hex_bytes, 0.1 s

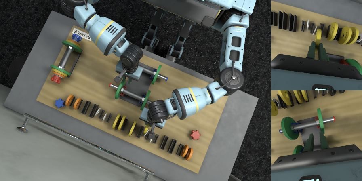R -49 992 168, -13 94 -30, -92 0 40, 20. L 57 1018 -41, -12 95 -27, -91 0 41, 12. Base. Camera 1160, -1 99 12, 100 1 0

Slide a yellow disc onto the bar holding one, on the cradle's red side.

90F7C78857FF7F1800D217397BE7C4800800800FFF800800800
